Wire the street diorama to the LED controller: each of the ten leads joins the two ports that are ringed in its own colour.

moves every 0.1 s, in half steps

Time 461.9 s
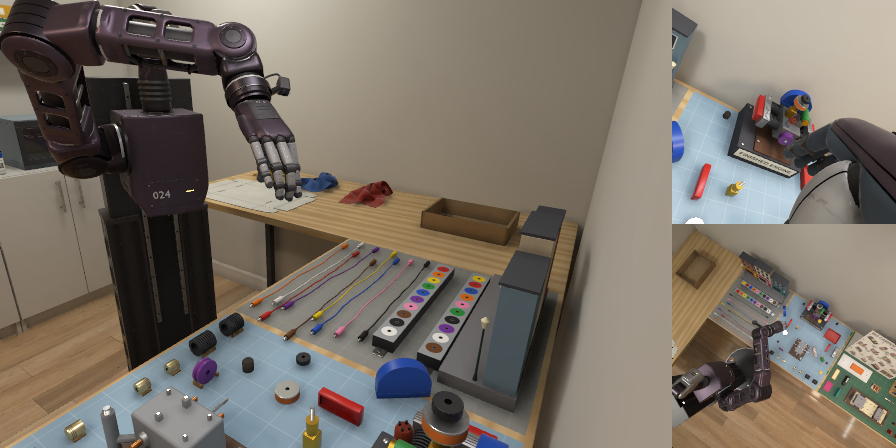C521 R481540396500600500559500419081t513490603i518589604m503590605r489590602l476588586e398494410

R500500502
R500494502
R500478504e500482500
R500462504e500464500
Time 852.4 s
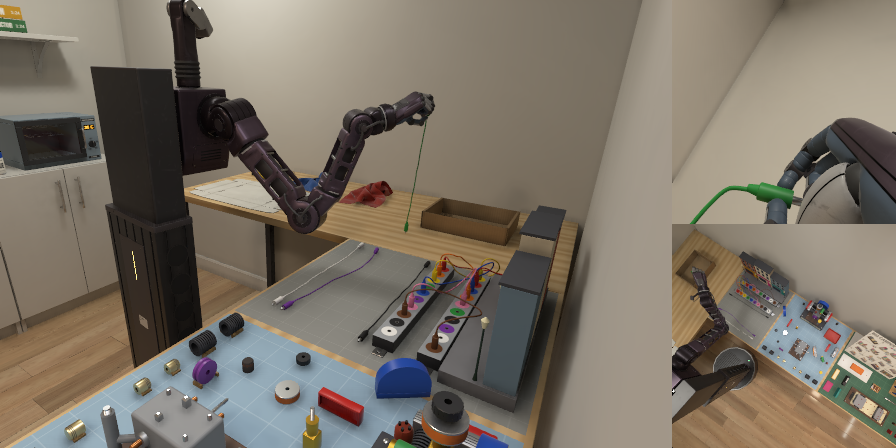C521 R561527520583540538547412491003t516528591i516548592m505538553r492536547l482535543e483590504

R481556479505504518500
R475554471505506518500
R471556463505508520500
R465556457503510520500
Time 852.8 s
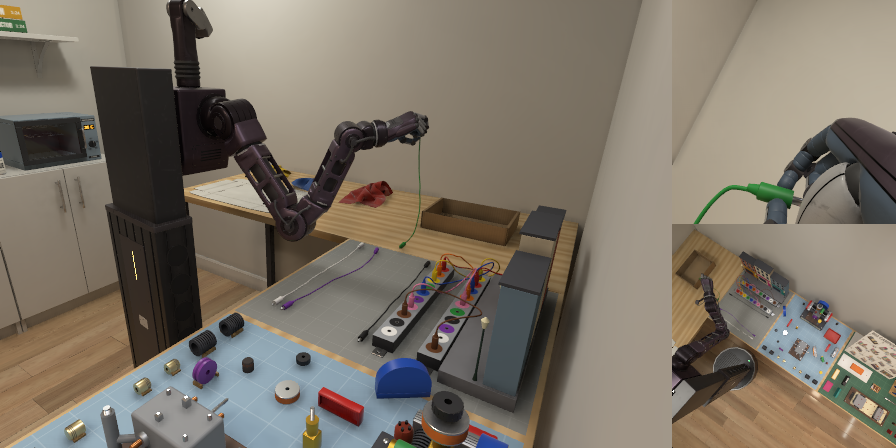C521 R557540514579549537557420485003t516528591i516548592m505538553r492536547l482535543e476595504

R459554453501512520500t501506497i501494496
R458554449501512518500i501495497
R456554447501512518500i501494497
R456556447499512520500t500508497i501493497e437512464
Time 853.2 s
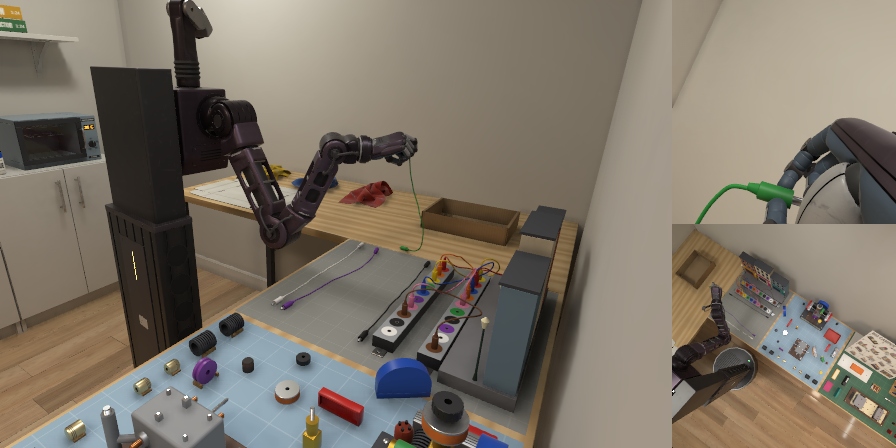C521 R548552503574559532566428478002t516528590i516547592m505538553r492536547l482535543e466600502

R456558445499512520500i501492496e429508452
R458560445499512520500i501493496e431508464
R460564445499512520500t501505498i501496498e439510482
R462568447497512520500
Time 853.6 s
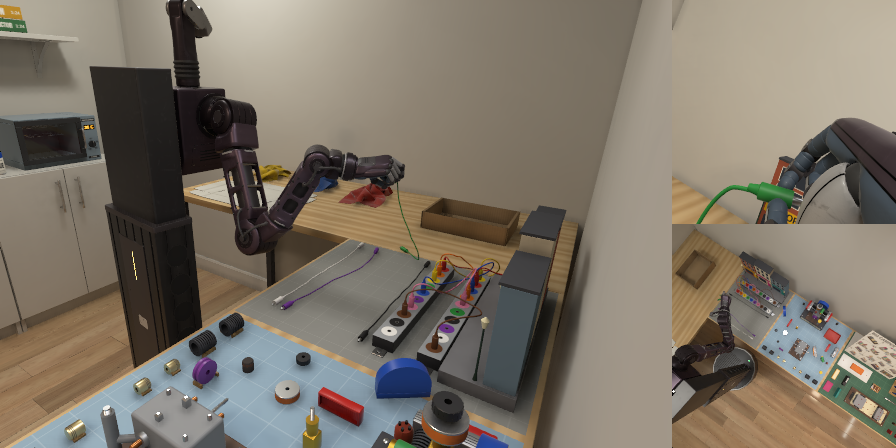C521 R538565490567569525574439472002t516528590i515547592m505538553r492536547l482535543e451602495

R462570447495512518500
R462570447495510518500t500505498
R464570447495510520500
R464572447495510520500
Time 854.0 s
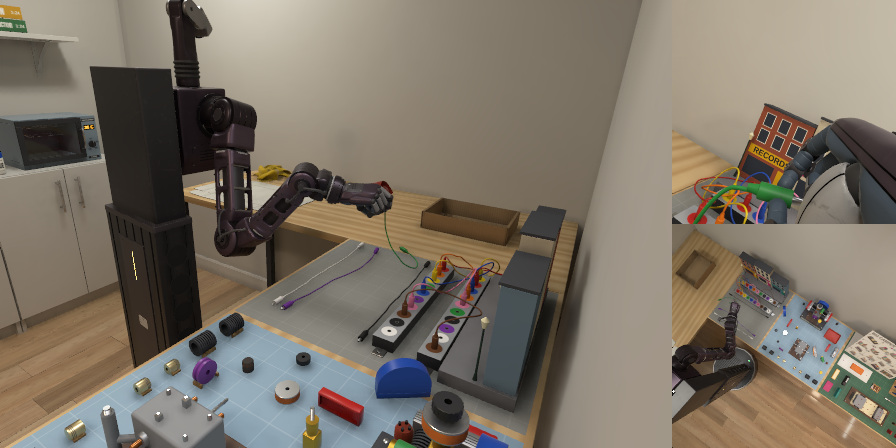C521 R530581478559579518579448468003t516528591i516548592m505538553r492536547l482535543e438603494

R464572447497510520500
R464570447497512520500
R464566447495512520500
R464564445495512522500
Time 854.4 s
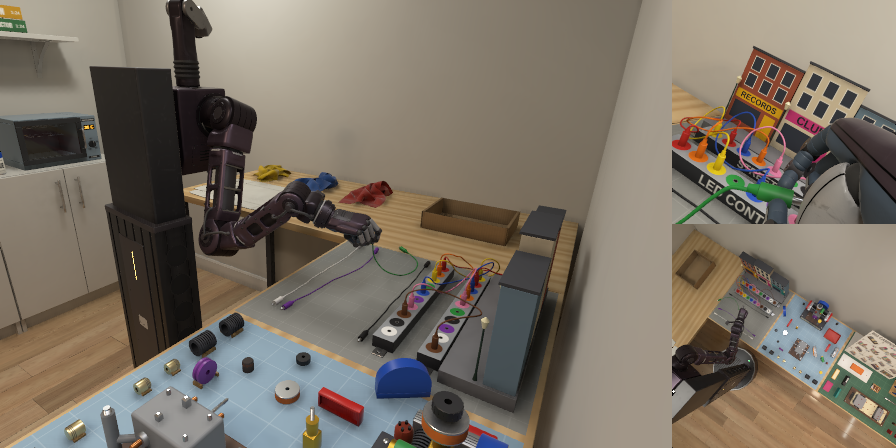C521 R522596466548587513583459462003t516528591i516548592m505538553r492536547l482535543e429603493

R464560443495512524500i501495497e480494489
R464558443497512524500e486494488
R464556443497512524500e489492484
R464552441499510524500t501507497i500494496e489488478
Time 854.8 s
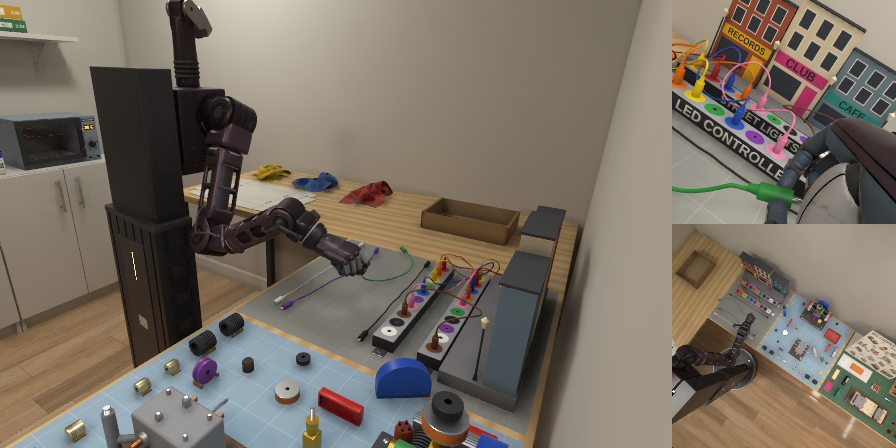C521 R514609453534594507585473455003t516528591i516548592m505538553r492536547l482535543e425601490

R462550437499508522500t501508497i500493496
R462548435501506522500t501509496i501492496
R464544437503506522500t501510496i502491496
R472538451503504518500t501510495i502491495
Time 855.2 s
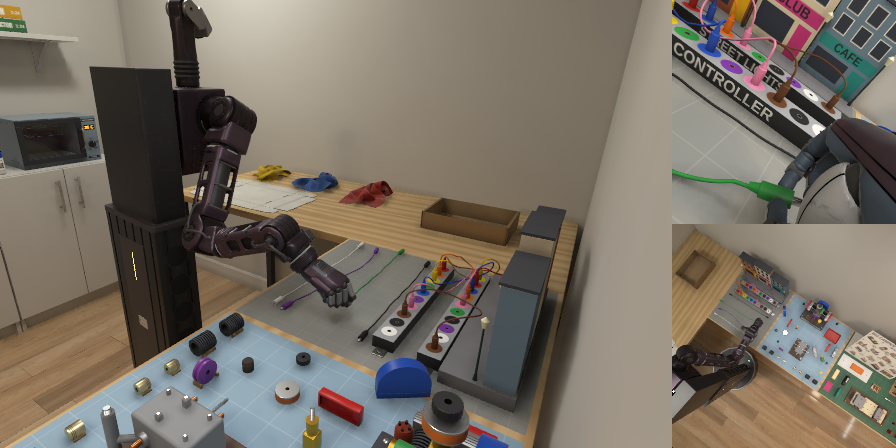C521 R505620439518598508586488451002t516528590i516547592m505538553r492536547l482535543e423597483

R479532467502502512500i502490494
R488520486
R496512496t501507497i500493496
Rt501504498i500496497
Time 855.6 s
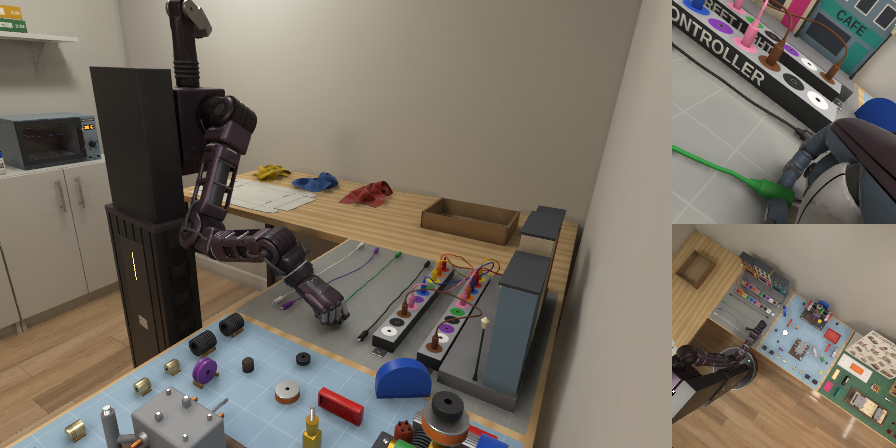C521 R502625435513599509586493450002t516528590i516547591m505538553r492536547l482535543e423596481

Ri500496498
Rt501506498i501495498
Rt500505498i500496498
Rt500504499i500497499
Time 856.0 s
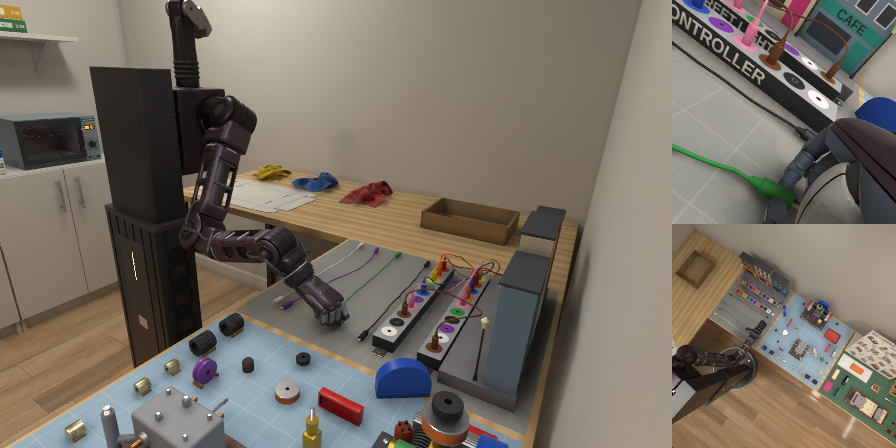C521 R502625434513599509586493450002t516528590i516548591m505538553r492536547l482535543e423596481

Rt500501500i500499500
Rt500499500i500501500
Rt500497500i500503500
Rt500496500i500503499
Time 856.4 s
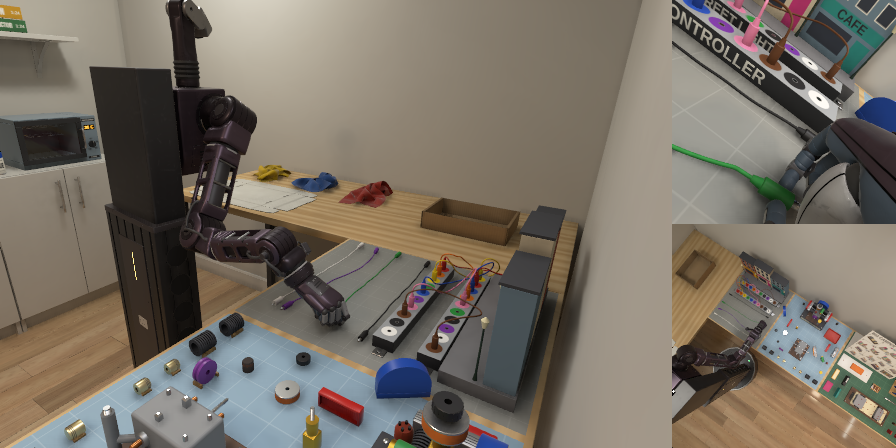C521 R502626434513599509586493450005t516526591i515550592m505538553r492536547l482535543e423596481

hold
Rt500499500i500503500m500499503r500500501l500499501
hold
Rm500499503r500499503l500500502
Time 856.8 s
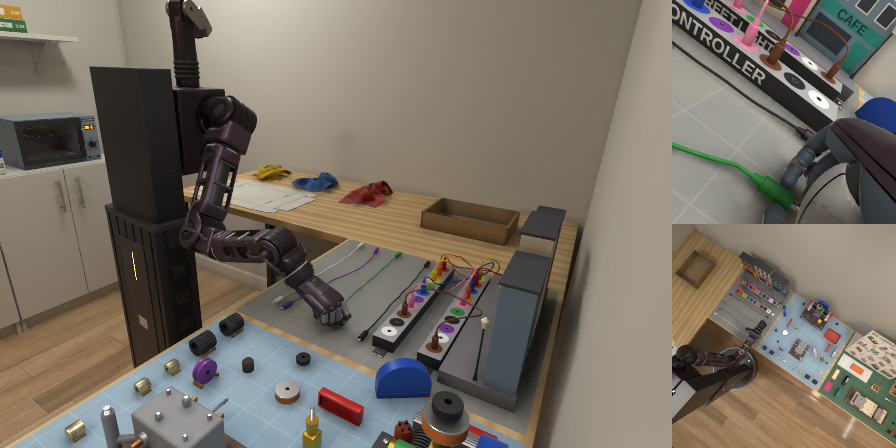C521 R502626435513599509586493450009t516524591i515552591m505537554r492536548l482535543e423596481

R500488502t499501500i499501500m500500504r500499504l500500503
R500478502498500502500m500500505r500500503l500499502
R500474504488502510500m500500505r500500503l501497503
R502476508478502515500l501498503
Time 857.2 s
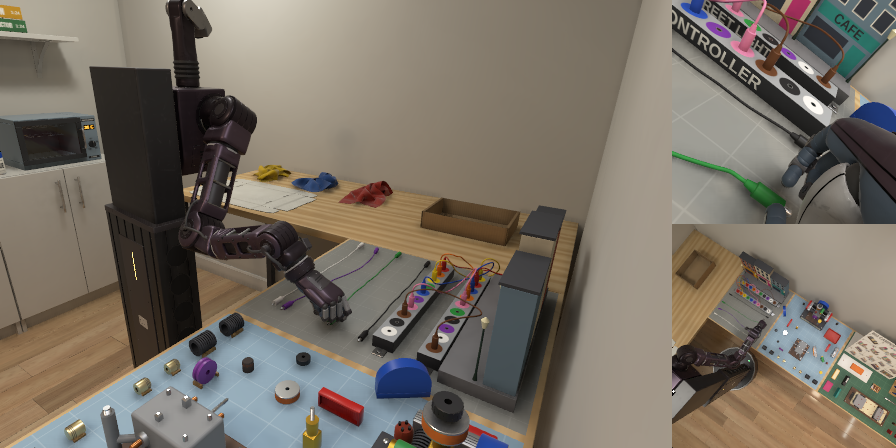C521 R502622434510599505586494450008t515525591i515554592m505536560r492535552l482533547e423595480

R504482508469502519500l501499503
R504488508467502521500r500500502
R504492508467502523500m500500501
R504494508469502523500
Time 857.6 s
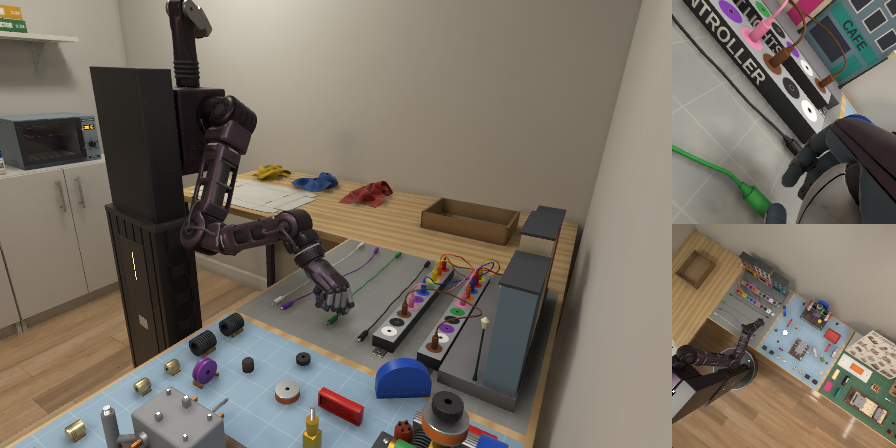C521 R502619435495598482586495450008t515525591i515554592m505536562r492535554l482532549e425595480

R504494508469502521500r500499501
R504494508467500521500
R502494508467500521500
R504494508467500521500e520506507
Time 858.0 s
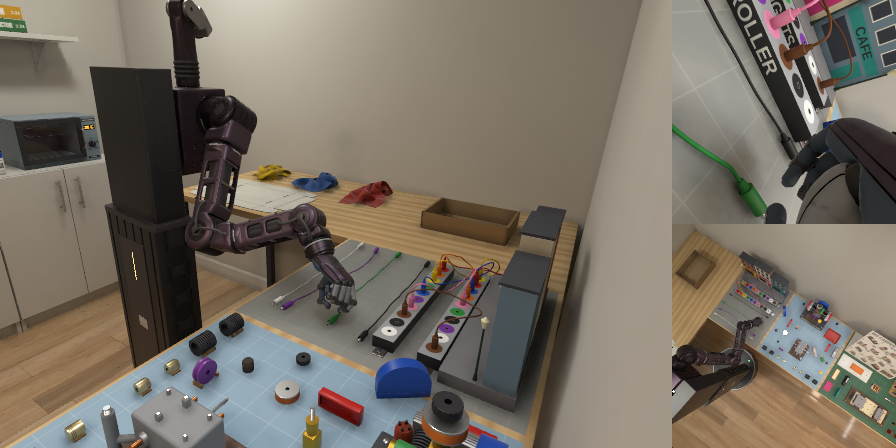C521 R502618435480590461587497450008t515525591i515554592m506536562r492534555l482532550e428595480

R504494506467500521500e544538559
R502496506471502521500e546544569
R500500508477502517500e529526545
R500498506484500511500e513510518
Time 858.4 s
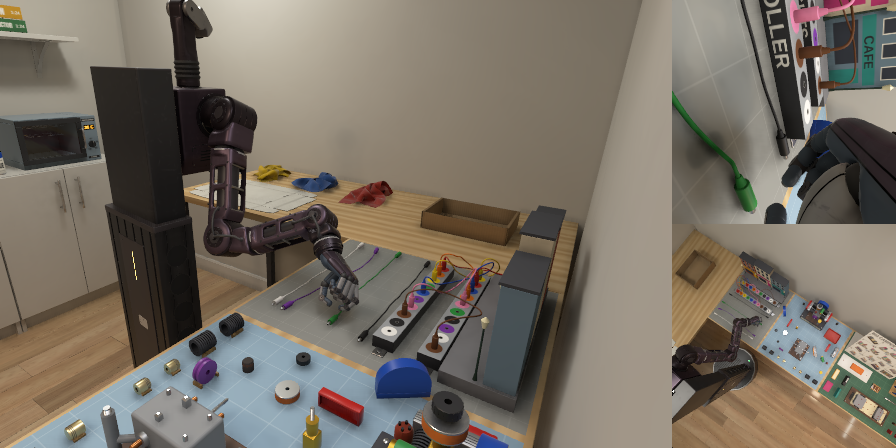C521 R503617436468576444586500450008t515525591i515554592m506536562r492534555l482532550e435602490

hold
hold
hold
R502500506498502500500
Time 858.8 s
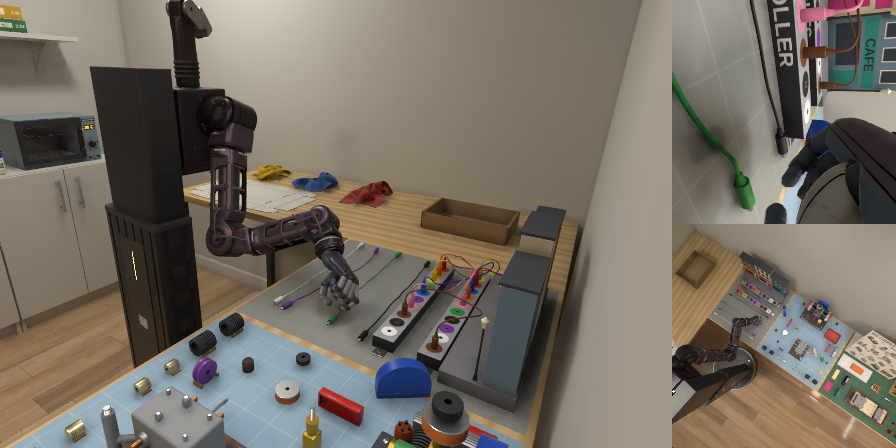C521 R503617436466573441586500450008t515525591i515554592m506536562r492534555l482532550e435602491

R502500510e510506512
R502498510
hold
hold
hold
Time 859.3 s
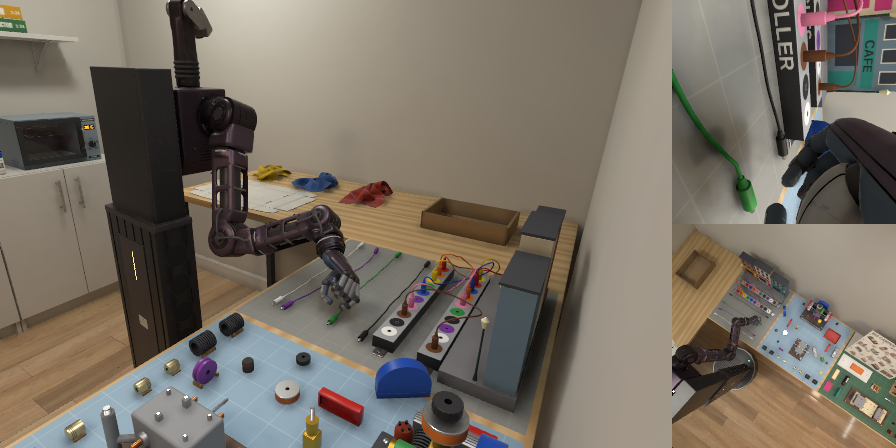C521 R503617437465573441586500449008t515525591i515554592m506536562r492534555l482532550e436603492

R500506500e504502508
R498514500e505506516
R496524498500498500500e503510524
R496530498e499508520
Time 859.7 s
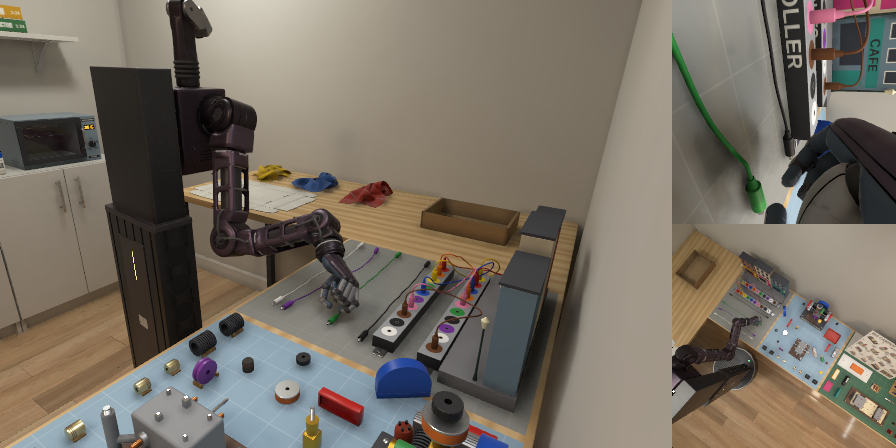C521 R503620436466573441586500449008t515525591i515554592m506536562r492534555l482532550e437604496

R498528500
R500524500
R500516502
R500508502
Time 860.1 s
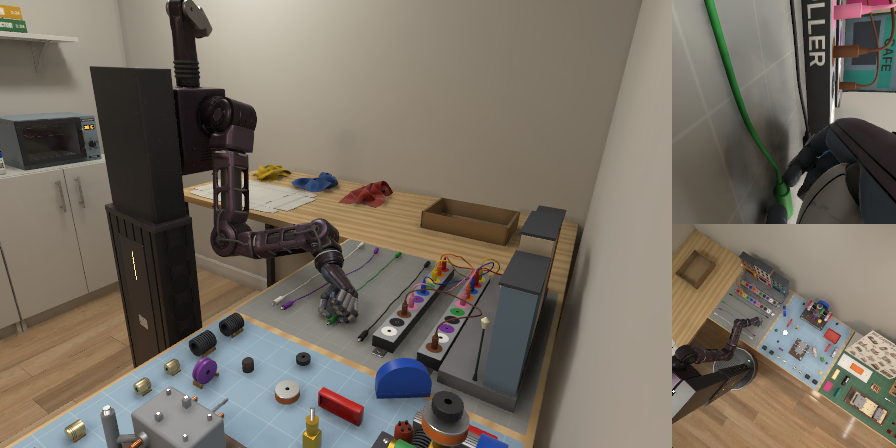C521 R503625436466573441587500450008t515525590i515554592m506536562r492534555l482532550e436605497

R500506502502500500500
hold
Rt501499501
hold
Rt501504501i501495501
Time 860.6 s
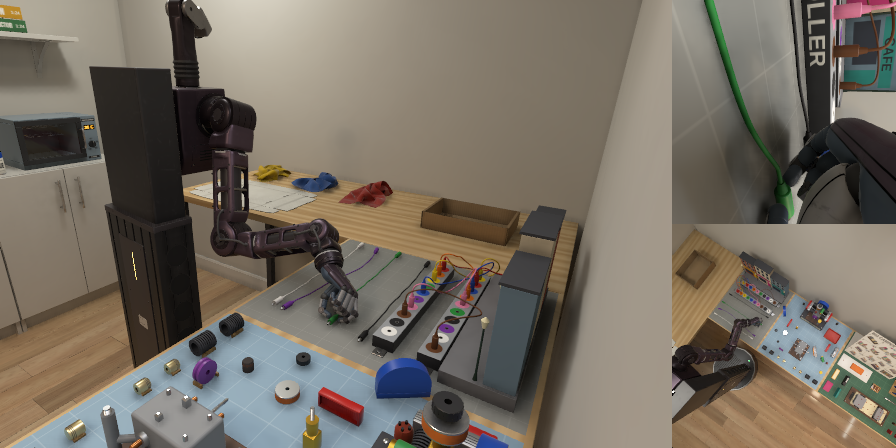C521 R503625436466573441587500450008t514525590i515554591m506536562r492534555l482532550e436605497

hold
hold
Ri501494500
hold
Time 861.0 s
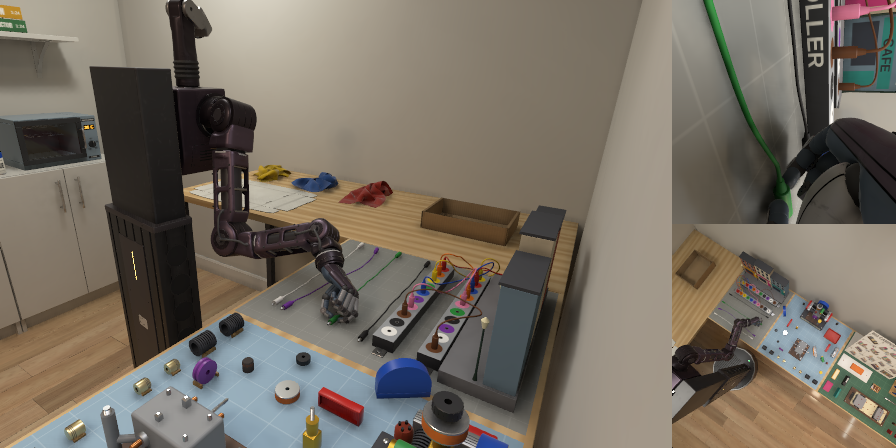C521 R503625436467573441587499450003t514528591i515551592m506536562r492534555l482532550e437605497

Rt500502499i501494499
Rt500500499i500497498
Rt501503497i501494496m500500498r500500499l500501499
Rt501507496i502490495m500500497r500500497l500500498
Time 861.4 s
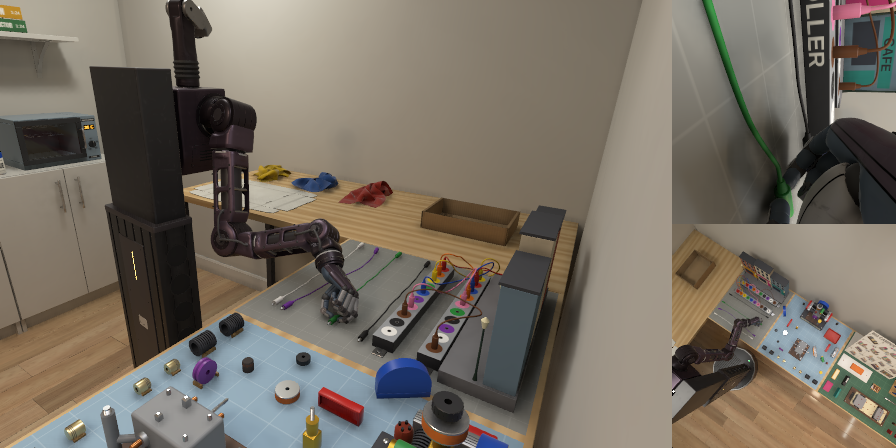C521 R503625436466573441587499450002t514529589i515550591m506536561r492534555l482533549e437605497

Rt501508496i502490495
Rm500500497l501500498
R498504504i502490496m500500497r500500498l501501498
R498502504r500500498
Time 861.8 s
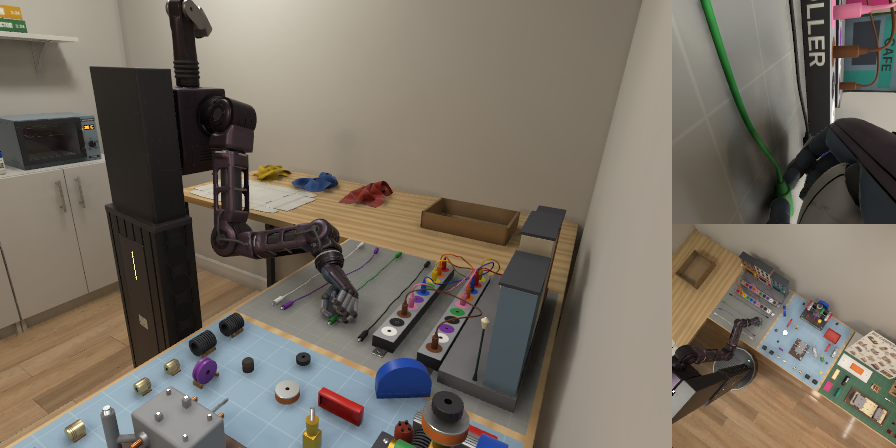C521 R503625436466573441587499450002t514529590i515550591m506536558r492534552l483533547e436605497

R498500504t502508496m500500497r500500498l500500498
R498498504
R498494504t501509496m500500497r500500498l500500498
R498486502
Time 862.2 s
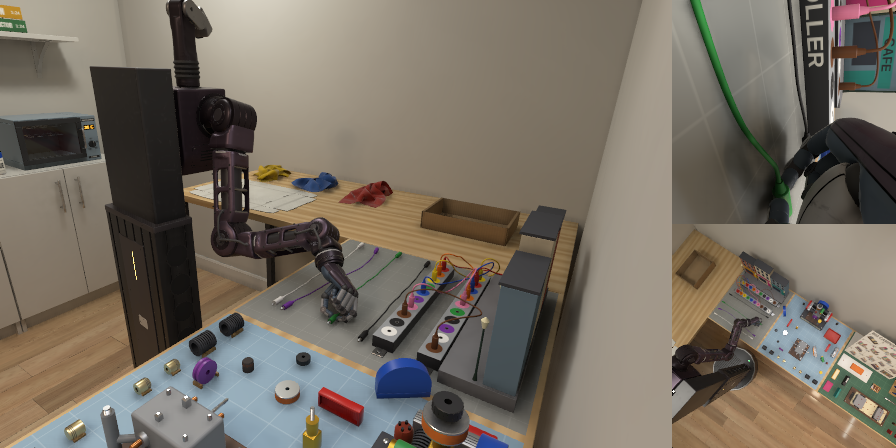C521 R503624436466573441587500450002t515529590i516549592m506536555r492534550l482533545e436605497

R498478502t500506497i500493497m500501498r500501498
R498474502t501504498i500496498l500501499
R500482502
R500492502r499501499
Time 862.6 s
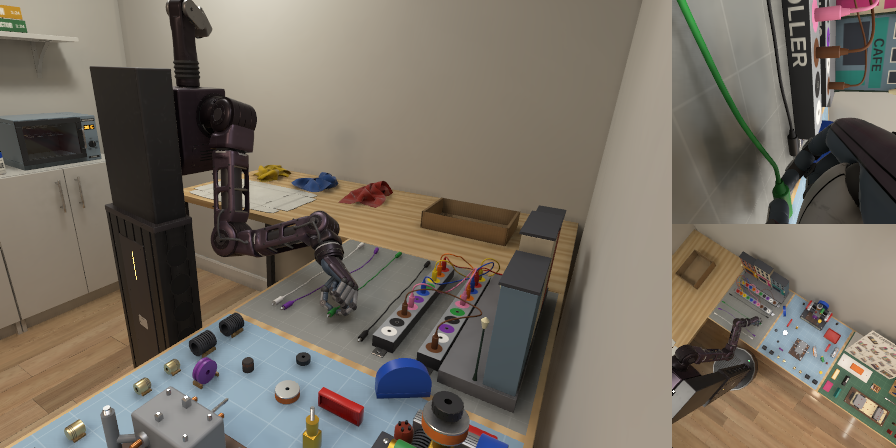C521 R503620436466573441587500450002t515528590i515549592m506537553r492535548l482534543e437604496

Rl500501500
hold
R500498502t501505498i501495498
R506490502504504498500t501507497i501493497r500501500
R514476502508508494500e538502509
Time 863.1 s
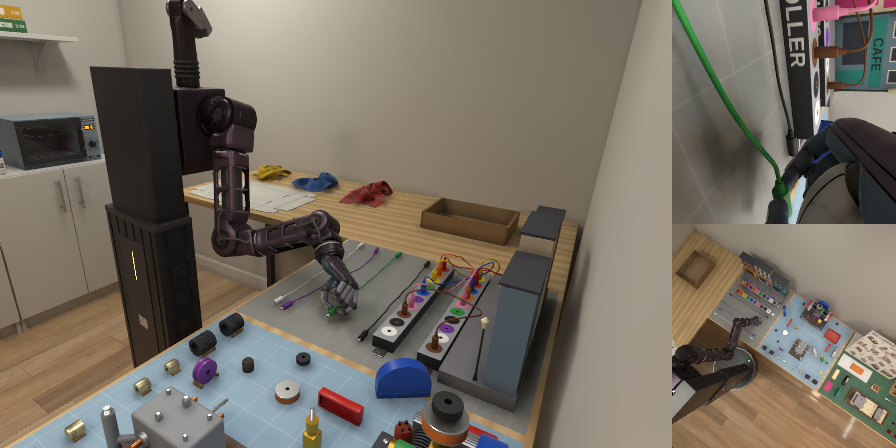C521 R503620436466574442586500450002t515528590i516549592m506537553r491535548l482535543e438604496

R526458501516514489500t501508496r500501499e587506543
R534444501523520483500i501493496e645496587
R538440503525522481500t501510495i502491495e675470600
R538440503525524481500t501512494i502489494e673440583
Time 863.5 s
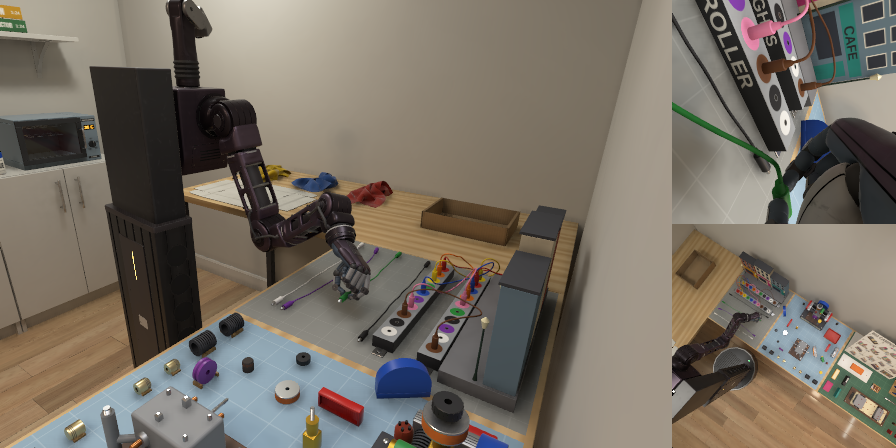C521 R510609436469586459579499439002t515528590i515549592m506537553r491536547l482535543e464603510

R536444501523524481500t501513493i502488493e646424553
R538448501523524479500t502515492i503486492l500500499e617418530
R540454501521524477500t502514493i502487493e593416519
R542460501521524477500t501508496i500492495m500501499e582414515
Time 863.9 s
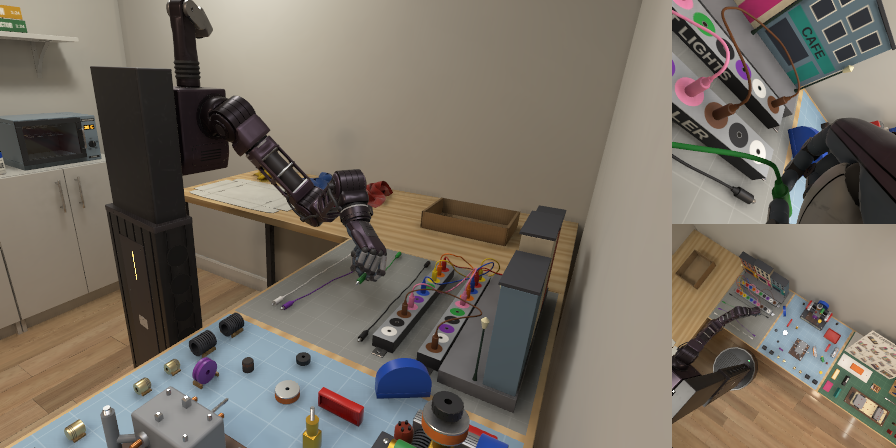C521 R517600437476594477568499427002t515529590i516549592m506537553r491536547l482535543e491586518

R544468501519524475500i501492496e570416512
R546472501517522473500e558418512
R548476504517522473500e548418512
R548480504517522473500e540422507
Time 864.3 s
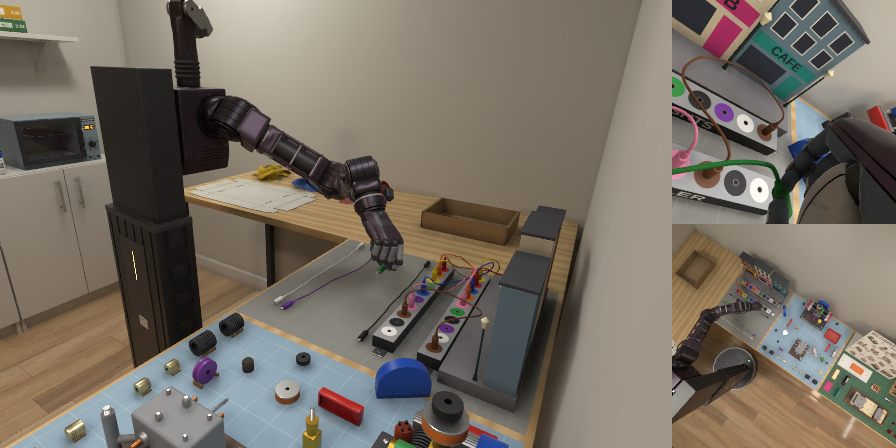C521 R529593438495600495553499415003t515529591i515549592m506538552r491536547l481535542e504568521

R550484504515524470500e528442503
R550488504513524470500
R552488504511522470500
R550488504511522468500t502510495i502491495
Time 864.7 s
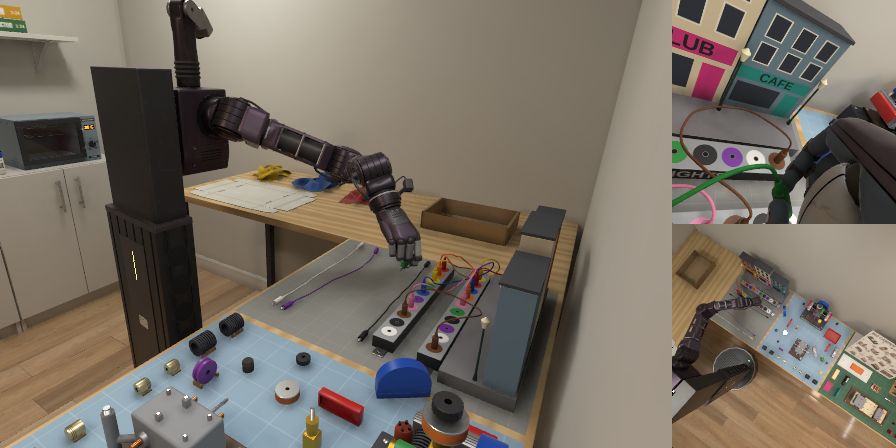C521 R541591438516599504538498407003t515529591i515549592m506538552r491536547l481535542e508559521

R548492504509524466500t502509495i502492495
R548496504509524468500t501511494i502490494
R548498504507522468500t501508496i501492496
R544502501505522468500
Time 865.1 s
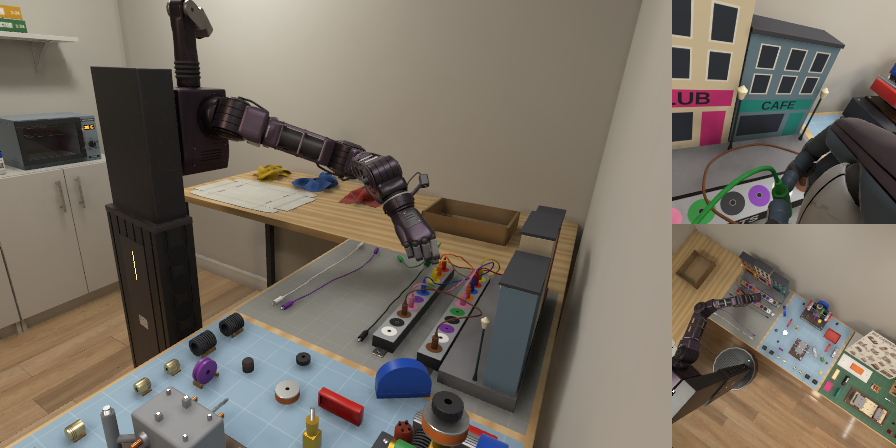C521 R552590438539592506521498402003t515529590i515549592m506538552r491536547l481535542e509555522

R542510501503522466500
R540518499503522466500e494516504
R534532497501524466500
R528546493499522468500
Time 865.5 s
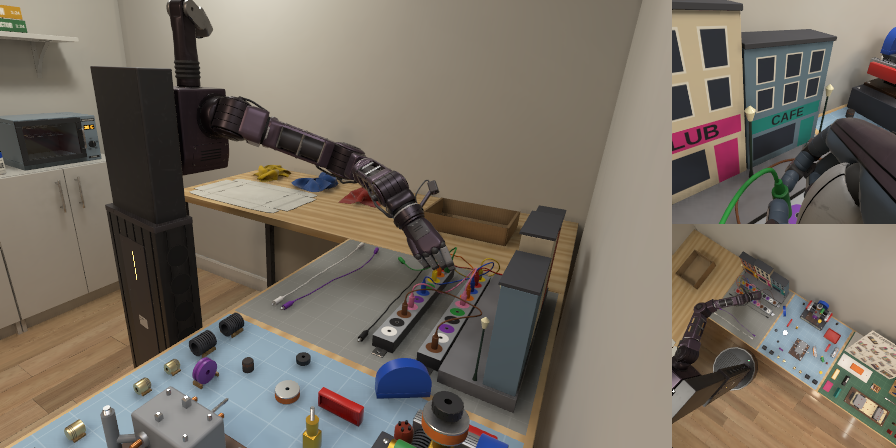C521 R562594438561579499503497400003t515528591i515549592m506538552r491536547l481535542e508558524

R524558493499520472500t501510495i502491495
R520564493499516476500t501509495i502492495
R514560496498510486500t501511494i502490494
R508548500t502512493i502489493
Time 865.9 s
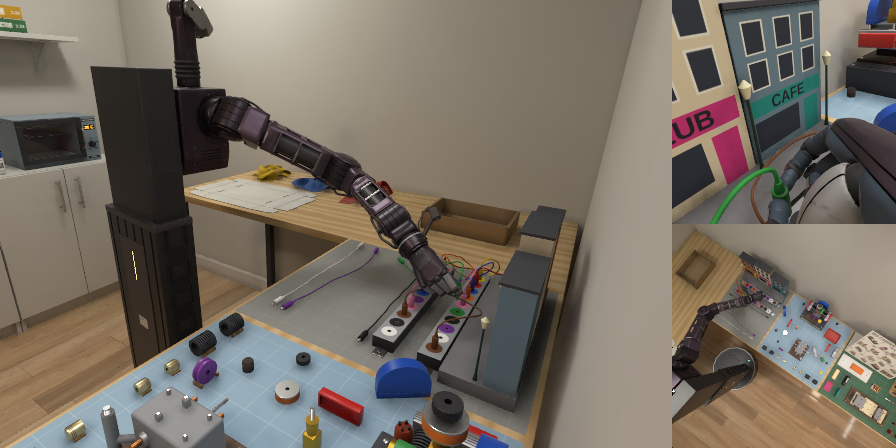C521 R567605436572568492492497400003t515529590i516549592m506538552r491536547l481535542e505565521

R506532508t501511494
R506520514500500500500t501508496i502491495
R503508516
R502502512
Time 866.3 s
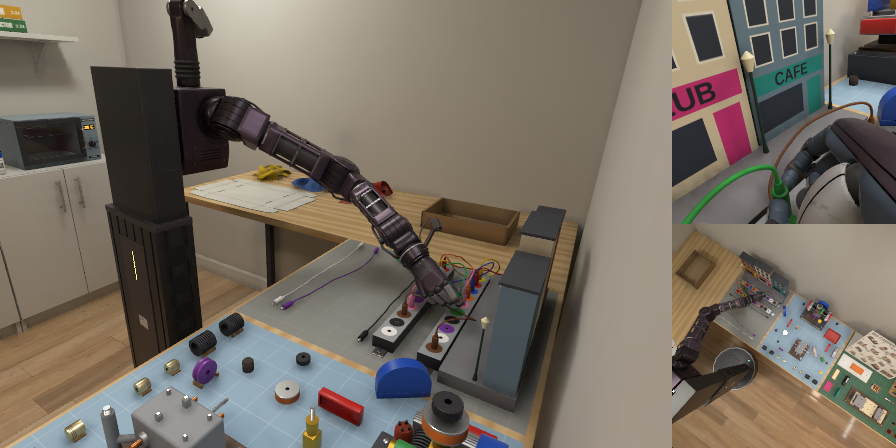C521 R569611438573568491491497400003t515528590i516548592m506538552r491536547l481535542e504566521

R500498506
hold
hold
hold
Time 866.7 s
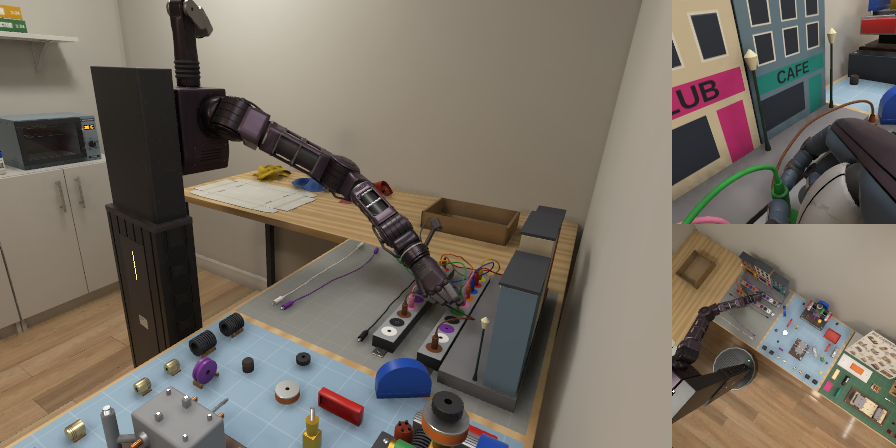C521 R569611439573568491491497400003t515528590i516548592m506538552r491536547l481535542e505566522

hold
R498498500
hold
hold
hold
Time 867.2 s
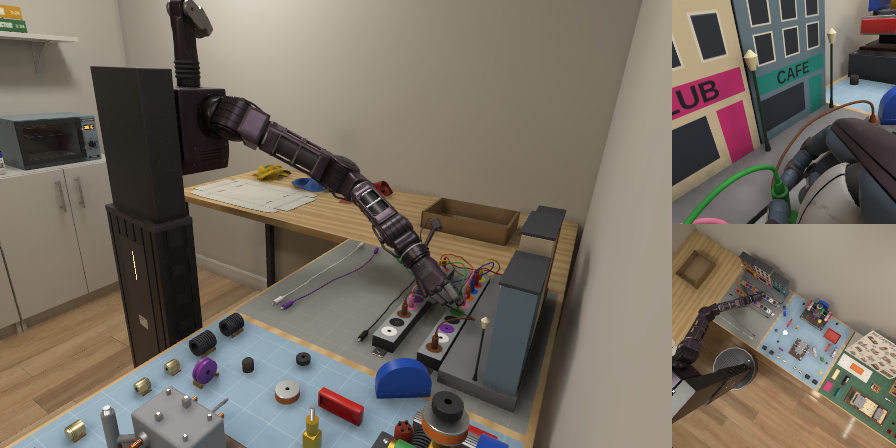C521 R569611438573568491491497400003t515528590i516548592m506538552r491536547l481535542e505566521

R494498498
R492498496i501492496
R492500494t501507497
R492504494i501493496
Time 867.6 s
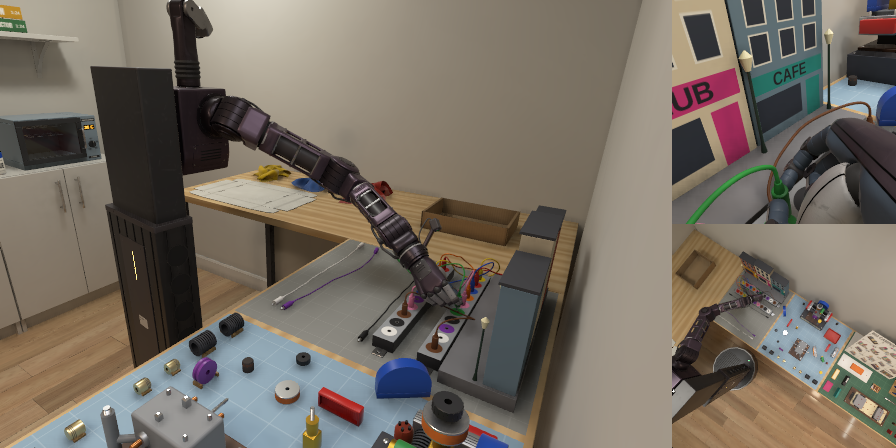C521 R568612437573568491491497400003t515528591i516548592m506538552r491536547l481535542e504567521

R494506498
R496506502t500507497
R500502506
R502500508
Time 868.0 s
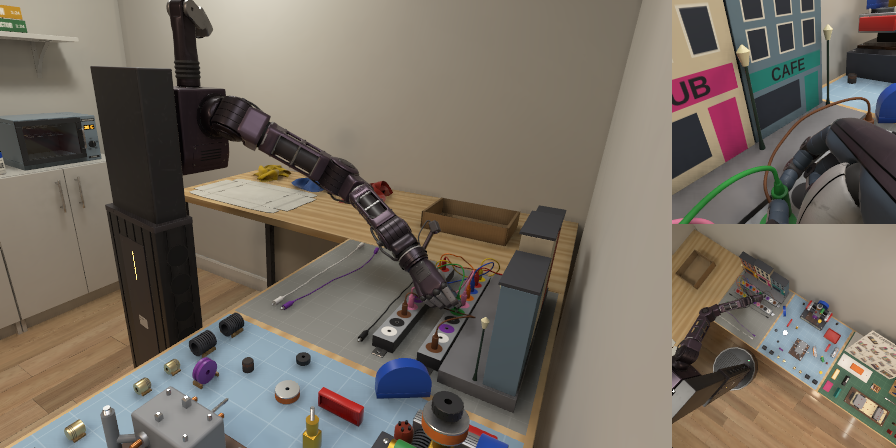C521 R568613437573568491491497400003t515528590i516548592m506538552r491536547l481535542e504567521

R504500510
R504500510
R504498510
R504498510
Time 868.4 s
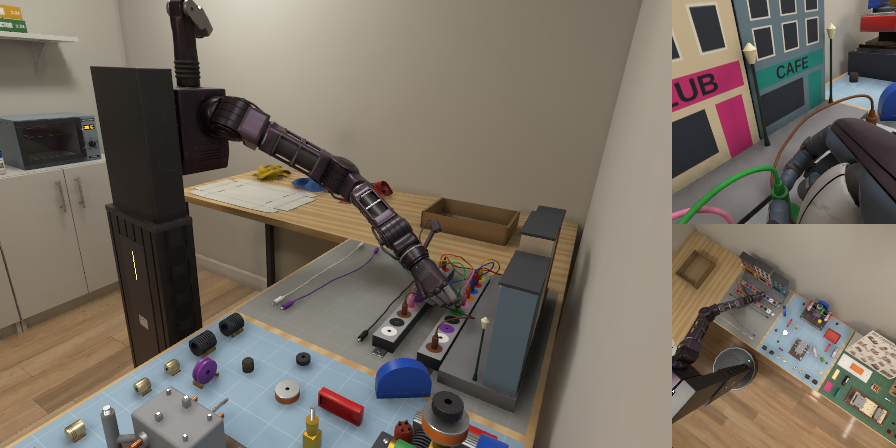C521 R569613439573568491491497400003t514528590i516548592m506538552r491536547l481535542e504567522

R500498504
R496498498
hold
R496498498
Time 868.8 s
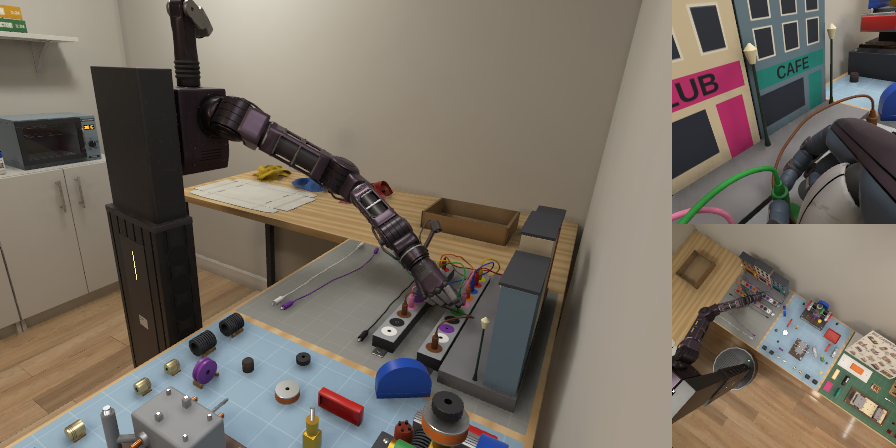C521 R569613439573568491491497400003t514528591i516548592m506538552r491536547l481535542e504567522

R496498498
hold
hold
hold
R498494502500504500500
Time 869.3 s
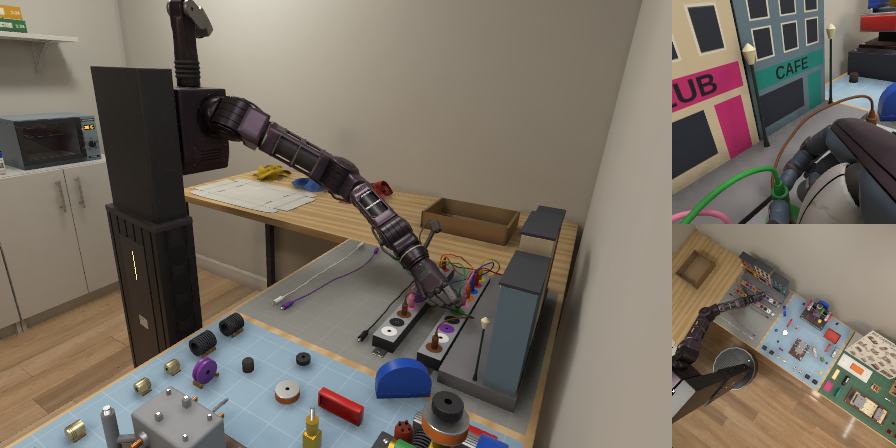C521 R569613439573568491491497400003t514528591i516548592m506538552r491536547l481535542e504567521

R496490502500508500500
R494490498500518500500
R492494494500526500500
R492498494500528500500
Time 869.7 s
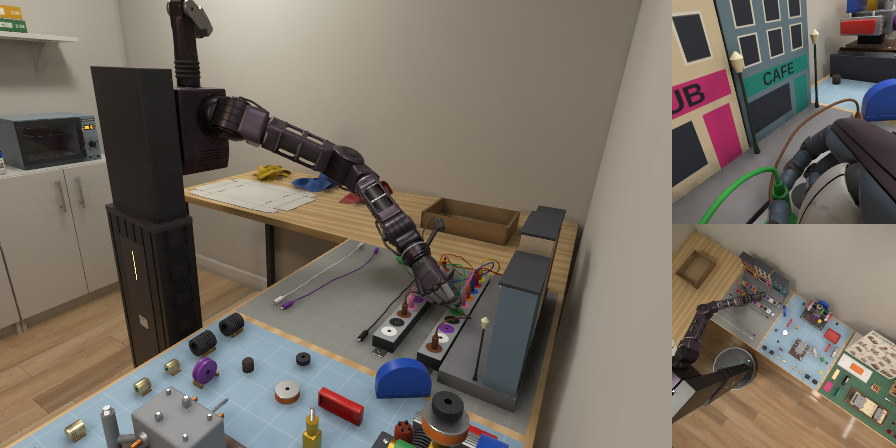C521 R568612438572568484481497402003t514528591i516548592m506538552r491536547l481535542e508558521

R494500496500524500500
R496498500500516500500t502508496
Rt502507497
hold
